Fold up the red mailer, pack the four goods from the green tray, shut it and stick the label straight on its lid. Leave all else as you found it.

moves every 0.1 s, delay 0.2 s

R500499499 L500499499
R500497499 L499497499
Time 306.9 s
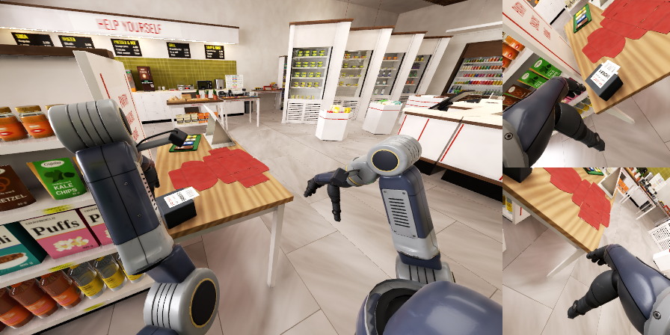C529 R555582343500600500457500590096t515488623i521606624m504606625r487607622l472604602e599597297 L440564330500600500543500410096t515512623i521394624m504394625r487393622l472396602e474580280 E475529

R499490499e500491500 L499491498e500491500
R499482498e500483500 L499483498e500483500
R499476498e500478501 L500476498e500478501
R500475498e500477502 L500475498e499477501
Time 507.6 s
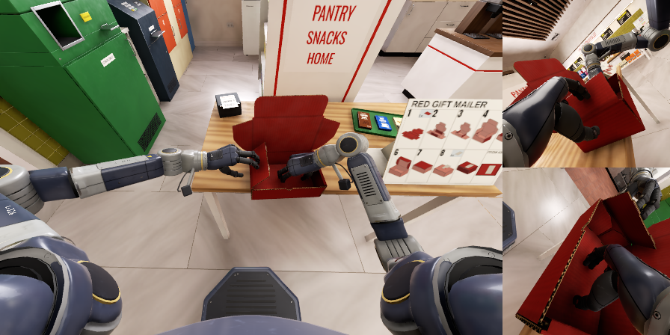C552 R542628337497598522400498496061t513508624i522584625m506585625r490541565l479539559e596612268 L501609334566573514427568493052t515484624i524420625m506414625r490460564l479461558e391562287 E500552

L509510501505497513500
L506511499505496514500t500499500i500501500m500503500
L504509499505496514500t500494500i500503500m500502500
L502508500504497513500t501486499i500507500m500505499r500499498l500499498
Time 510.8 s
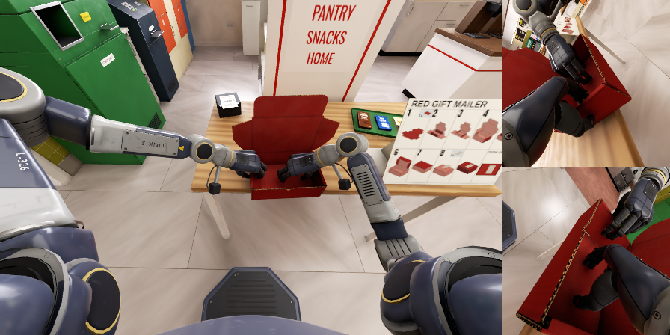C552 R542627337497598521400498496061t513509624i522585625m506585625r490541565l479539559e595612268 L503620335512596526401513494022t515468622i524430625m506431624r490459562l478460556e410533301 E500552

L499502500500500505500t501490498i499508499m500506499l500500498e509488502
L499502501500500506500t501490497i499508498m500506499r499499498
L499504501500500506500t501489497i499509498m500506498l500499498
L500506501500500506500t501488496i499510498m500507498r500499498
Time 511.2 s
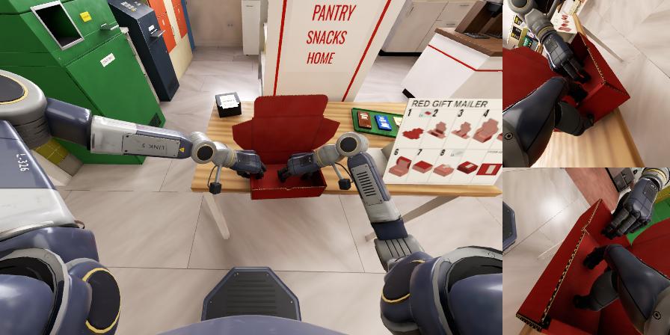C552 R542627337497598521400498496061t514508624i522584625m506585625r490541565l479539559e595612268 L503620335506596527401508494017t516465623i523433625m506434624r490459560l479460555e413529302 E500552

L499507501499500505500t501486496m500507498r500500499
L499505501499500504500t502485494i499510497m500507498
L498503501t502483494e502501501
L498502501t502482493i499511497m500508498e497504500
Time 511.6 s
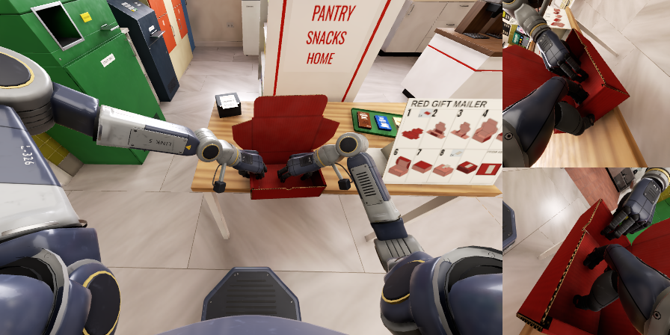C552 R542628337497598522400498497061t513509624i522585625m506585625r490541565l479539559e595612269 L503620336500596527400502494016t515466623i523434625m506435624r490458558l478459553e419525303 E500552

L498500501t502481493e496504500
Lt502480492i499512497m499509497e498501500
L499500501
Lt501478491i498513496m499510496r500500499
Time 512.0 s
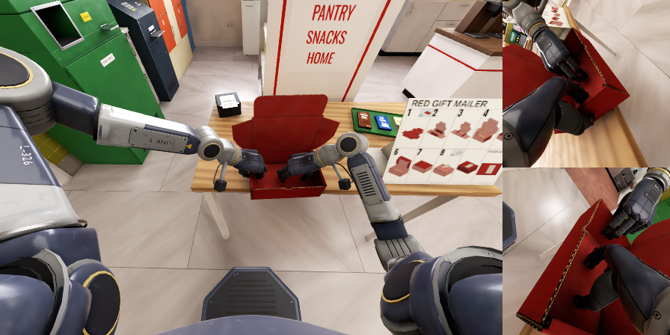C552 R542627337497598522400498496061t513509624i522585625m506585625r490541565l479539559e595612268 L503620335499596526400500494016t516465623i523434625m507435624r490458558l478459553e417526302 E500552

L499500501t502476490i498515496m500512496l500500499
hold
Lt502474488i498516495m500513495r500499499
hold
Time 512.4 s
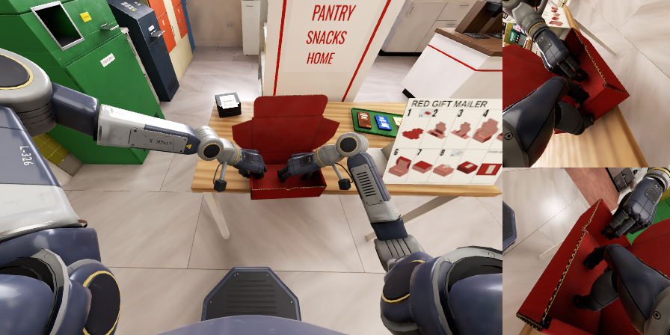C552 R542627337497598521400498496061t513509624i522585625m506585625r490541565l479539559e595612268 L503620335499596526400500494015t516465623i524435625m507436624r490457557l478459552e417526302 E500552

Lt502472487r500499499
Lt502471486i498517494m499514494l500499499
hold
L499500501
L499498501e498501499
L499496501e496503499
L499495501e496503499
L499494501e495501498
